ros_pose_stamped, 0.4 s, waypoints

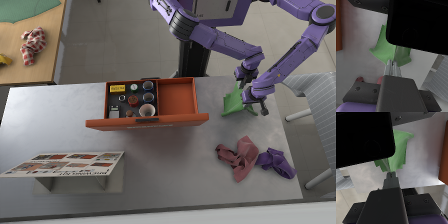R 407 135 124, 11 1 -99, 4 -100 0, 2. L 511 139 125, -10 -1 -99, -5 100 -1, 2. Base. Camera 958 -258 1111, -40 2 -92, 7 100 -1
right_pose: {position: {x: 0.4072, y: 0.1351, z: 0.1242}, orientation: {x: -0.998, y: -0.020, z: -0.054, w: 0.002}}
right_gripper: {position: 0.0023}
left_pose: {position: {x: 0.5114, y: 0.1392, z: 0.1253}, orientation: {x: 0.023, y: -0.998, z: 0.004, w: 0.051}}
left_gripper: {position: 0.0022}
base: {forward: 0.0000, left: 0.0000, turn_left: 0.000}

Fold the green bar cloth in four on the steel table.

right_pose: {position: {x: 0.4053, y: 0.1294, z: 0.1673}, orientation: {x: -0.997, y: -0.048, z: -0.060, w: 0.004}}
right_gripper: {position: 0.0000}
left_pose: {position: {x: 0.5088, y: 0.1387, z: 0.1686}, orientation: {x: 0.052, y: -0.997, z: 0.006, w: 0.056}}
left_gripper: {position: 0.0000}
